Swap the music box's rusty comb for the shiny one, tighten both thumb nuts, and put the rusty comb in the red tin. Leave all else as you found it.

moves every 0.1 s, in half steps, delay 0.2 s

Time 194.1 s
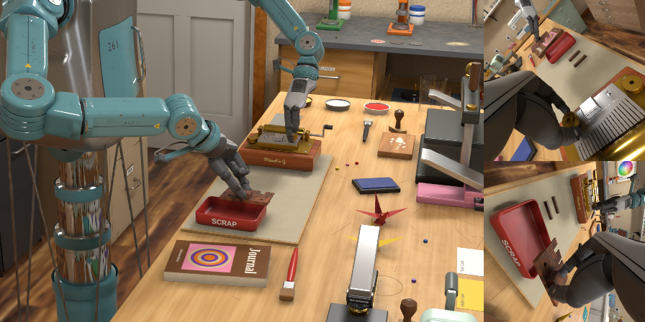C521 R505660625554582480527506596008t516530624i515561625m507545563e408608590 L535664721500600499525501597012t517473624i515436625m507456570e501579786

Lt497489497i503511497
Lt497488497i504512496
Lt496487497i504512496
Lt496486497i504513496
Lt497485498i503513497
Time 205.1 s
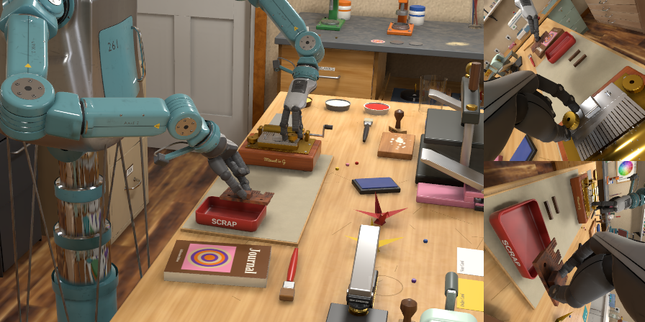C521 R505660625554582480527505596008t515530624i515561625m507545563e408608590 L535664720500600499525501597004t499468624i531441625m507456570e501579786

Lt516507500i485494500
Lt512502500i489499500
Ri503485495 Lt506495499i495505499
Lt502489498i500511498
Lt501487498i502513498
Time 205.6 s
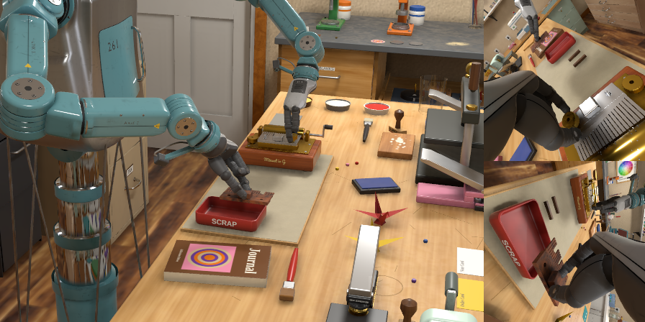C521 R505660625554582480527506596008t515530624i516561625m507545563e408608590 L535664721500600499525501597014t516474624i515434625m507456570e501579786

Lt498489498i502512498
Lt497489497
Lt496488497i503512496
Lt496487497i505512496
Lt495486497i505512496
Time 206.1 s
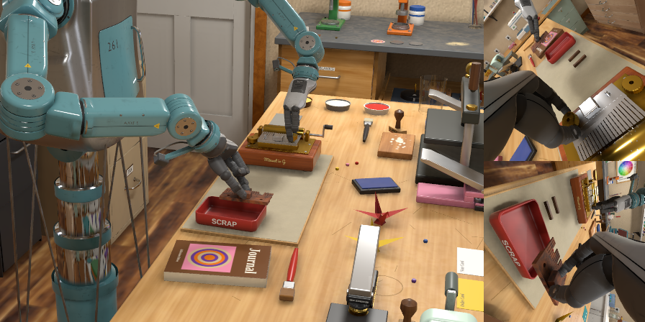C521 R505660625554582480527506596008t515530624i517561626m507545563e408608590 L535664721500600499525501597011t514472624i516437626m507456570e501579786

Lt496485498i504513497
Lt498485498i503513497
Lt500485498i502513497
Li499513496
Lt497498500i503501500
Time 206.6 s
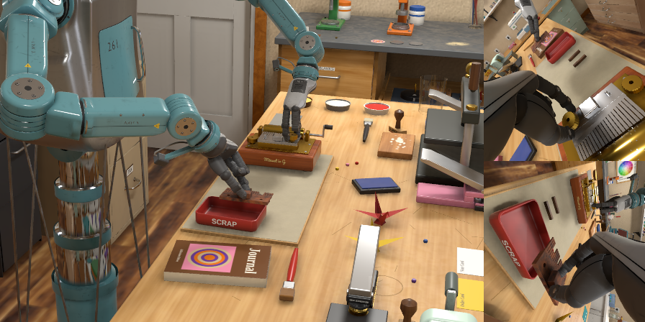C521 R505660625554582480527506596008t515530624i517561626m507545563e408608590 L535664721500600499525501597004t504468624i527441626m507456570e501579786

Lt495501500i504498500
Lt496502500i503497500
Lt502505500i498494500
Rt503516495i501485495 Lt510508500i491492500
Lt515508500i485493500
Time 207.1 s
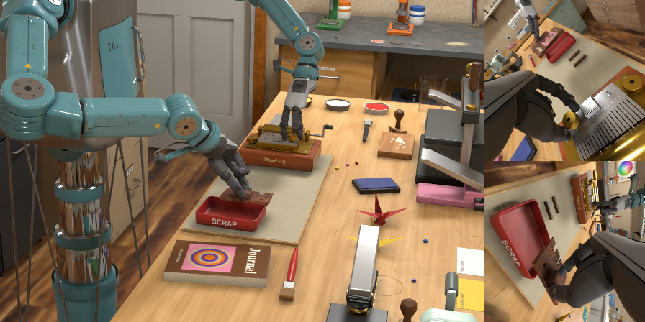C521 R505660625554582480527505596008t515530624i517561626m507545563e408608590 L535664720500600499525501597006t500469624i531439625m507456570e501579786

Lt514504500i487497500
Lt509498499i493502499
Lt504491498i499509498
Lt501487497i501513497
Lt498488498i502512498
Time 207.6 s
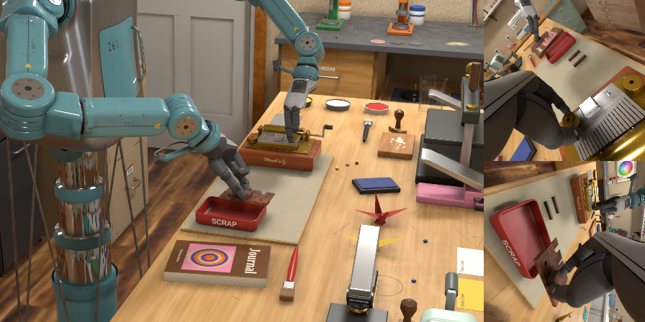C521 R505660625554582480527506596008t517530624i515562626m507545563e408608590 L535664721500600499525501597013t517473624i515435625m507456570e501579786

Lt497489498
Lt497488497i503511497
Lt496488497i503512496
Rt500515496 Lt496487497i505512496
Lt496486497i505513496
Lt497484498i504513497
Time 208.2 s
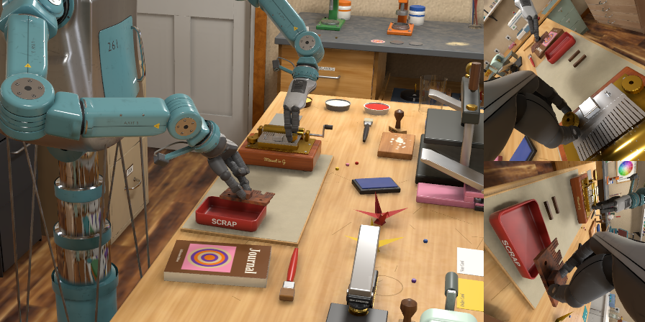C521 R505660625554582480527506596008t517530624i515562626m507545563e408608590 L535664721500600499525501597010t513472624i518437625m507456570e501579786

Lt498484498i501513497
Lt500485498i499513497
Lt496497500i502502500
Lt495500500i504499500
Lt495501499i504498499
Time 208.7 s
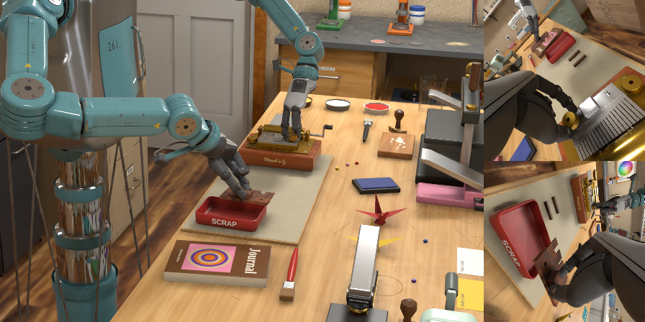C521 R505660625554582480527506596008t516530624i515562626m507545563e408608590 L535664721500600499525501597003t503467624i528442626m507456570e501579786

Lt500504499i501496499
Lt507507500i494493500
Lt514508500i487492500
Lt515506500i485494500
Lt511501500i490500500
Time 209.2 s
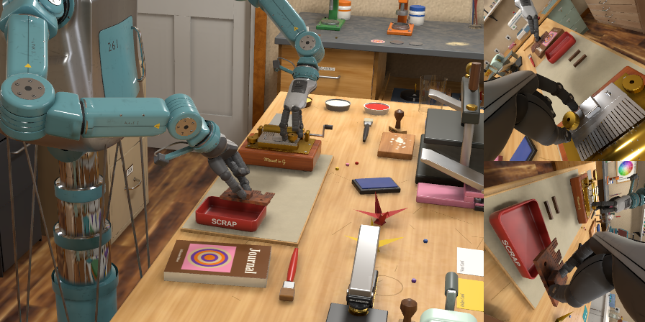C521 R505660625554582480527506596008t516530624i515562626m507545563e408608590 L535664721500600499525501597011t503472624i527436625m507456570e501579786

Lt506494499i497507499
Lt502488498i501512498
Lt501487497i502513497
Lt498489497
Lt497489497i502511497
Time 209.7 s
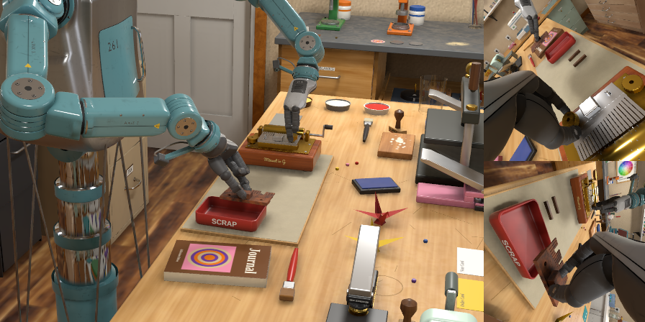C521 R505660625554582480527506596008t516530624i515562626m507545563e408608590 L535664721500600499525501597011t516472624i516437625m507456570e501579786

Rt500515495 Lt496488498i503511497
Lt496487498i505512497
Lt496486498i505513497
Lt496485497i504513496
Lt497485497i502513496
Lt500485498i501513497
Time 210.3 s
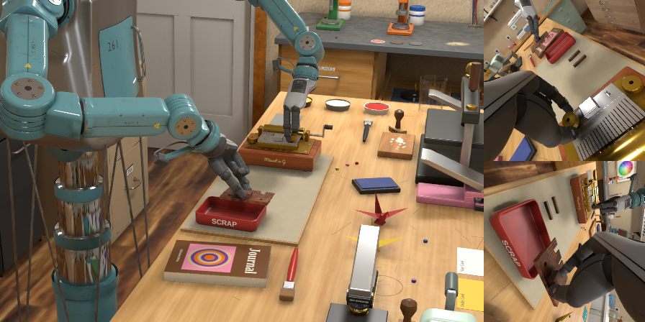C521 R505660625554582480527506596008t516530624i515562626m507545563e408608590 L535664721500600499525501597009t509471624i523438626m507456570e501579786

Lt502486498i499513497
Lt496499500i503501500
Lt495501500i504498500
Lt497503500i502496500
Lt504506500i497493500
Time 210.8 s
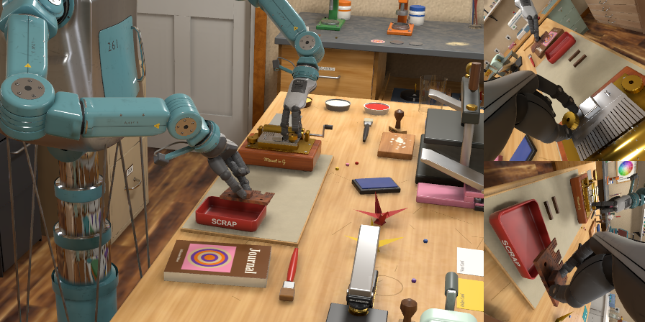C521 R505660625554582480527506596008t516530624i515562626m507545563e408608590 L535664721500600499525501597003t501467624i530442625m507456570e501579786

Lt511508500i489492500
Lt516507500i485493500
Lt513503500i488497500
Lt507497499i494504499
Lt503490498i500510498
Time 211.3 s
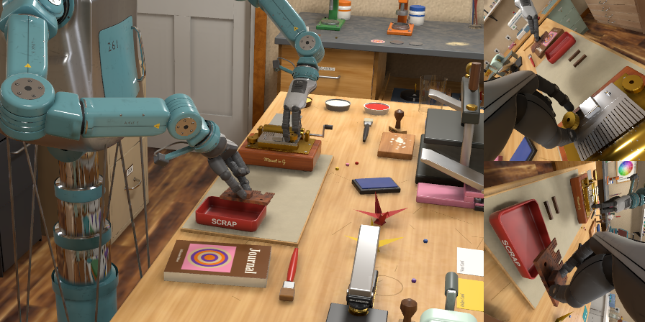C521 R505660625554582480527506596008t516530624i515562626m507545563e408608590 L535664721500600499525501597016t512475624i518433626m507456570e501579786

Lt501487497i502513497
Lt498488497i502512497
hold
Lt497488497i503512497
Lt496487498i504512497
Lt496486498i505512497
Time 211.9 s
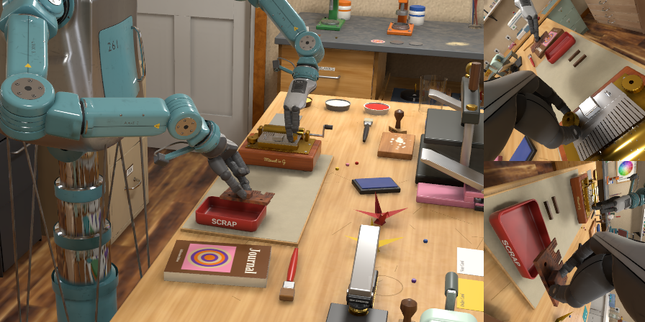C521 R505660625554582480527506596008t516530624i515562626m507545563e408608590 L535664721500600499525501597011t515472624i516437625m507456570e501579786

Lt496485498i505513497
Lt497485497i503513496
Lt499485497i501514496
Lt501486498
Lt496498500i503502500
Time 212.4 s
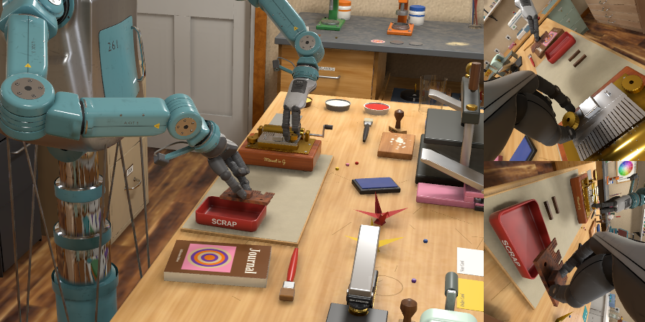C521 R505660625554582480527506596008t516530624i515562626m507545563e408608590 L535664721500600499525501597005t505469624i526440625m507456570e501579786

Lt496500500i505499500
Lt496501500i504498500
Lt501504500i500495500
Lt508508500i492492500
Lt515508500i486492500
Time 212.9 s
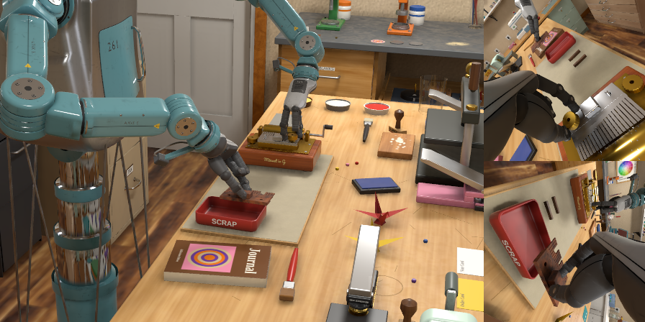C521 R505660625554582480527506596008t516530624i515562626m507545563e408608590 L535664720500600499525501597004t499468624i531441625m507456570e501579786

Lt515506500i486495500
Lt510500499i492501499
Lt504492499i497508499
Lt501487498i501513498
Lt498488498i502512498
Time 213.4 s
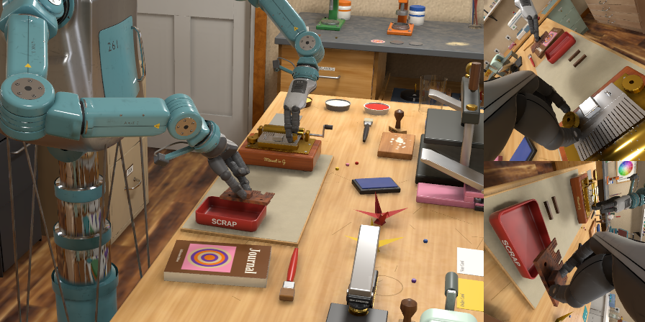C521 R505660625554582480527506596008t516530624i515562626m507545563e408608590 L535664721500600499525501597015t516475624i516434625m507456570e501579786

hold
Lt497489497i502511497
Lt496488497i503512496
Rt499515495i503484494 Lt496487497i505512496
Lt496486497i505513496
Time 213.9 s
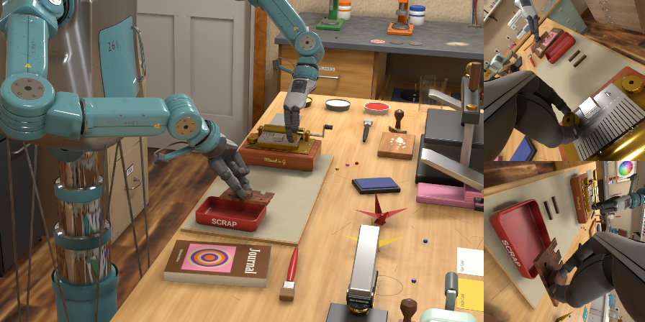C521 R505660625554582480527506596008t516530624i515562626m507545563e408608590 L535664721500600499525501597011t514472624i517437626m507456570e501579786

Lt497485498i504513497
Lt498484498i502513497
Li500513497
Rt503516496i502485495 Lt496496500i503503500
Lt496499500i504500500
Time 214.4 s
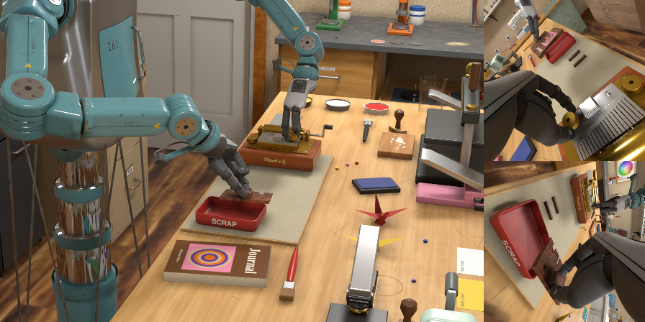C521 R505660625554582480527506596008t513530624i516561625m507545563e408608590 L535664721500600499525501597005t505468624i527441626m507456570e501579786

Lt495501499i504498499
Lt498503499i501496499
Lt505507500i495493500
Lt513508500i488492500
Lt516507500i485494500
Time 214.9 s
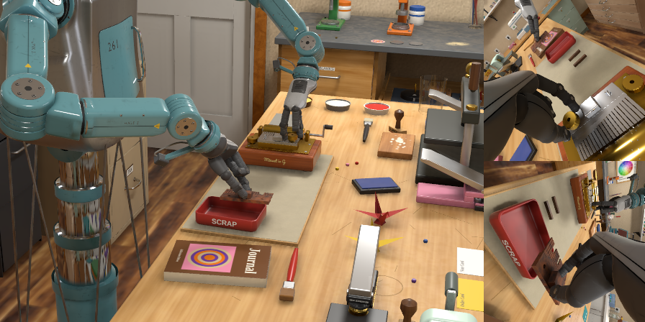C521 R505660625554582480527505596008t514530624i516562626m507545563e408608590 L535664720500600499525501597006t499469624i531440625m507456570e501579786

Lt512502500i489498500
Rt504515495 Lt506495499i495505499
Lt502489498i500511498
Lt501487498i502513498
Lt498489498i502512498
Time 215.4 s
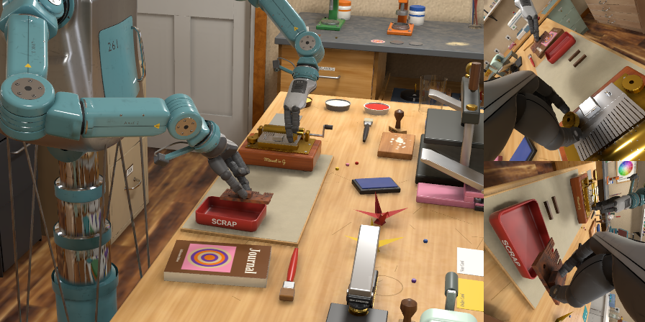C521 R505660625554582480527506596008t515530624i516562626m507545563e408608590 L535664721500600499525501597013t516474624i515435625m507456570e501579786

Lt497489497i502511497
Lt496488497i503511496
Lt496487497i504512496
Lt496486497i505512496
Lt496485498i504513497
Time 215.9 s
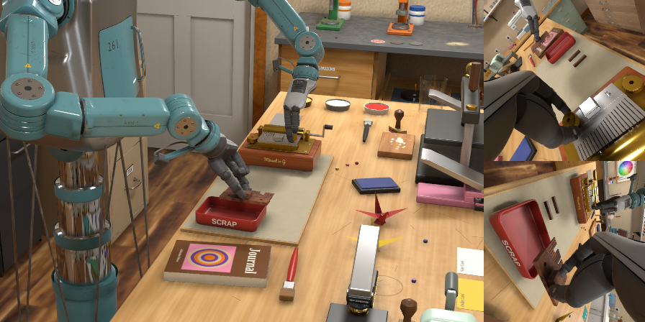C521 R505660625554582480527506596008t516530624i516562626m507545563e408608590 L535664721500600499525501597011t513472624i517437625m507456570e501579786

Lt497484498i503513497
Li501514497
Lt501485498
Lt497498500i504501500
Lt495501500i505498500
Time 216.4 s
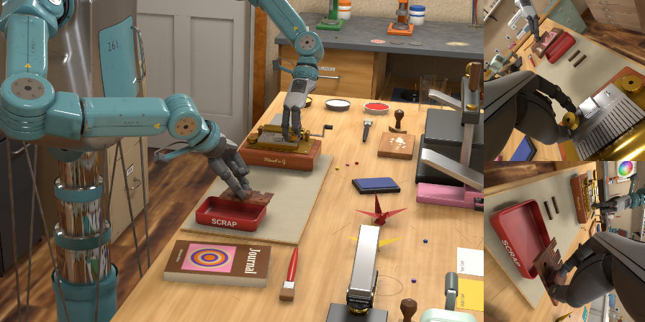C521 R505660625554582480527506596008t516530624i516562626m507545563e408608590 L535664721500600499525501597004t503468624i527441626m507456570e501579786

Lt497502499
Lt502505499i498495499
Lt510508500i491492500
Lt515508500i485492500
Lt514504500i487496500
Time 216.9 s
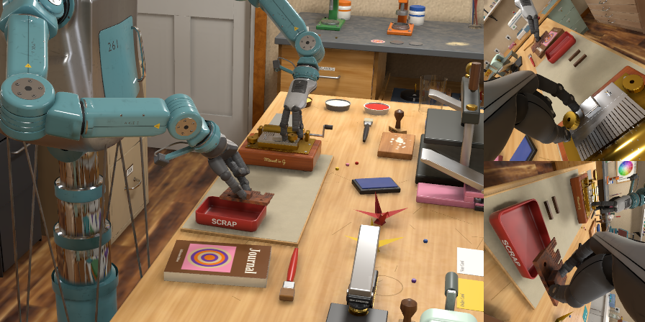C521 R505660625554582480527506596008t516530624i516562626m507545563e408608590 L535664720500600499525501597008t501470624i529438625m507456570e501579786

Lt509498499i493502499
Lt504491498i499509498
Lt501487498i501513498
Lt498488498i502512498
Lt497489498
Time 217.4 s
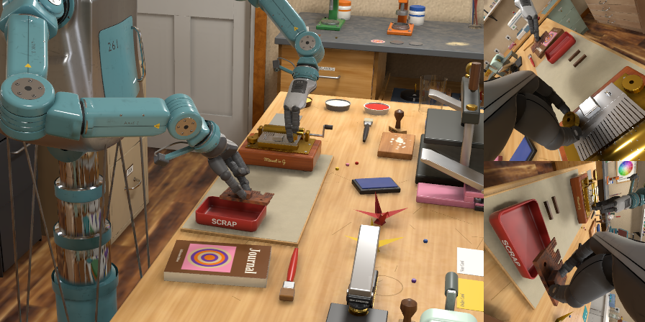C521 R505660625554582480527506596008t516530624i516562626m507545563e408608590 L535664721500600499525501597012t517473623i516436625m507456570e501579786

Li503511497
Lt496488497i503512496
L500502500t496487497i505512496
Lt496485497i505513496
Lt497484498
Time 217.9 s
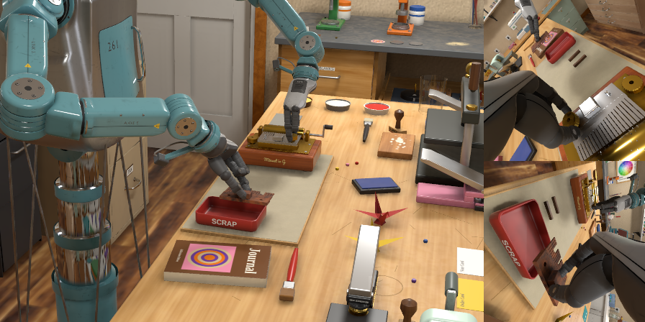C521 R505660625554582480527506596008t516530624i516562626m507545563e408608590 L535664721500600499525501597011t513472624i518437625m507456570e501579786

Lt498484498i501513497
Li499513497
Lt496497500i503503500
Lt496500500i504499500
Lt496501500i505498500
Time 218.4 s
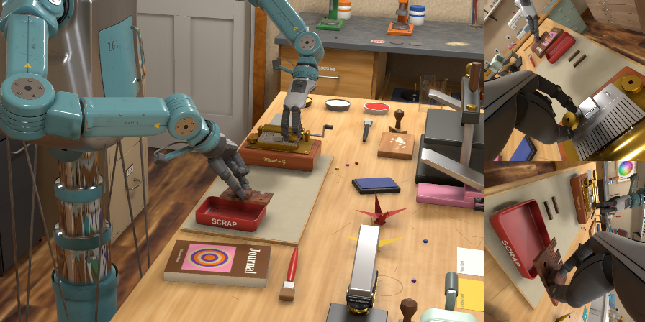C521 R505660625554582480527506596008t516530624i516562626m507545563e408608590 L535664721500600499525501597003t503467624i528442625m507456570e501579786

Lt500503500i501495500
Lt507507500i494493500
Lt514508500i487492500
Lt515506500i485494500
Lt510501499i490500499
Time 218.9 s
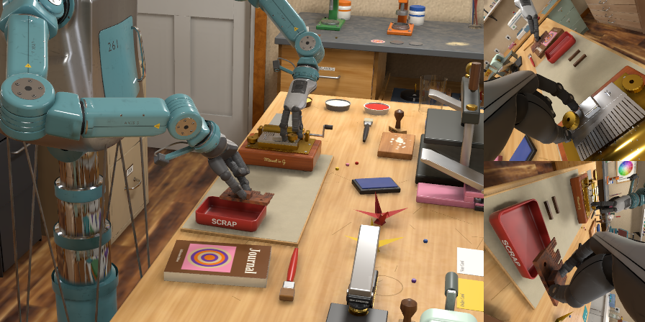C521 R505660625554582480527506596008t516530624i516562626m507545563e408608590 L535664721500600499525501597011t504472624i527436625m507456570e501579786

Lt505494499i496507499
Lt502488498i501512498
Lt501487498i502512498
Lt498489497i502511497
Lt497489497i502511497
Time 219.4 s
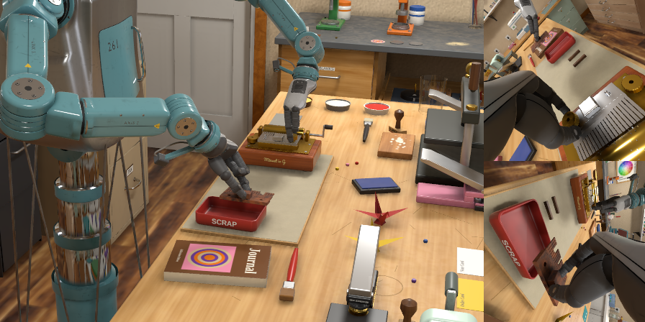C521 R505660625554582480527506596008t516530624i516562626m507545563e408608590 L535664721500600499525501597011t516472624i516436625m507456570e501579786

Lt496488497i503512497
Lt496487497i504512496
Lt496486497i505513496
Lt497485497i504513496
Lt498484498i503513497
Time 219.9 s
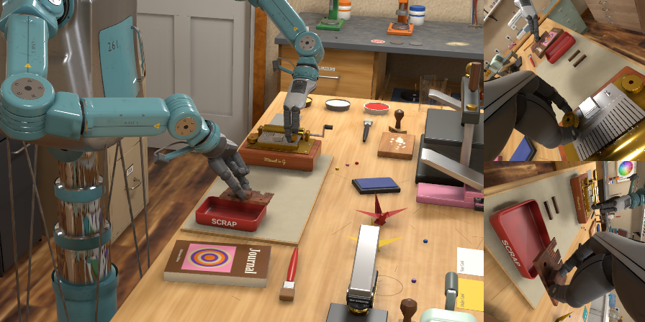C521 R505660625554582480527506596008t516530624i516562626m507545563e408608590 L535664721500600499525501597010t510472624i521438625m507456570e501579786

Li501513497
Lt501485498i499513497
Lt496498500i503500500
Lt495501500i504497500
Lt497503500i502496500
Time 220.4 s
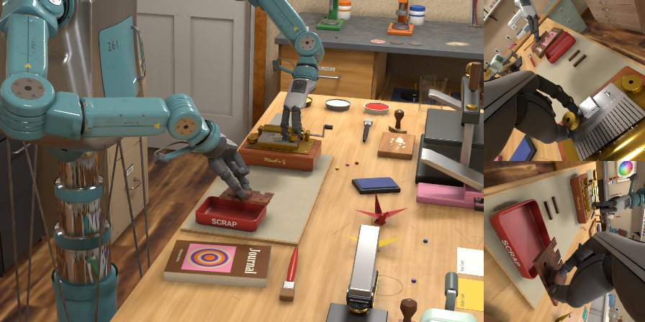C521 R505660625554582480527506596008t516530624i516562626m507545563e408608590 L535664721500600499525501597002t501467624i529443626m507456570e501579786

Lt504506500i497493500
Lt511508500i489492500
Lt516507500i485493500
Lt513503499i488498499
Lt507497499i494504499
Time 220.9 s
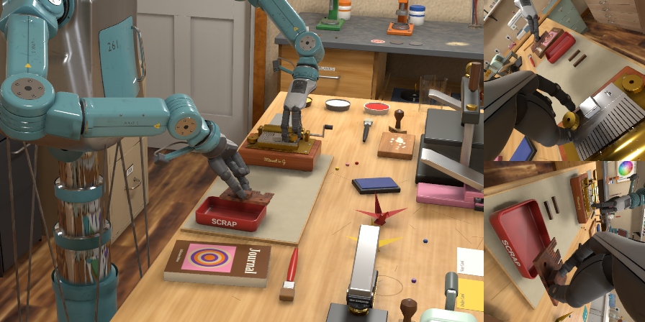C521 R505660625554582480527506596008t516530624i516562626m507545563e408608590 L535664721500600499525501597015t509474624i521433626m507456570e501579786

Lt503490498i500510498
Lt501487498i501513498
Lt499488498i502512498
Lt497489497
Lt497488497i504512496
